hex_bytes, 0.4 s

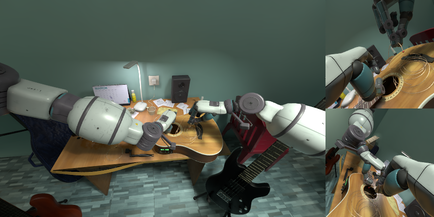R 146 435 418, -42 89 16, -85 -45 29, 0, tips 21 50 154, 27 63 155, 9 56 78. L 51 508 461, 21 87 45, -36 50 -79, 4, tips 24 -41 133, 27 -76 135, 9 -55 92. Base. Head -6 40. Camera 636, 0 64 76, 100 0 0

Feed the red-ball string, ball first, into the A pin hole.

8017FE81787D5DD52DFFF800800800800800800800800800800800800800800800F81800800800800800800800800800800800800800800
